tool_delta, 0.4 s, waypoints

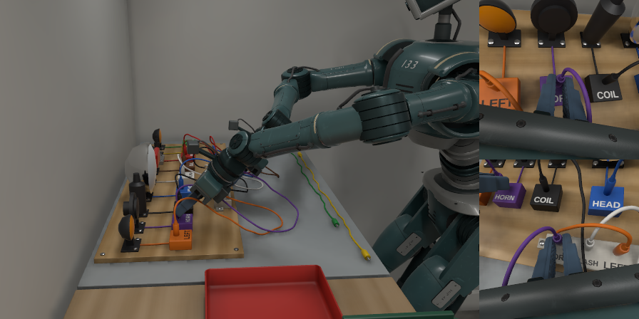R -43 435 1141, -65 70 -29, -41 -1 91, 11. L -129 435 1005, -69 71 13, 18 0 98, 11. Base. Camera 494, 0 30 95, 100 0 0

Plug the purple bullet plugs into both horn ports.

R485500517500496500489 L484500516500496500489
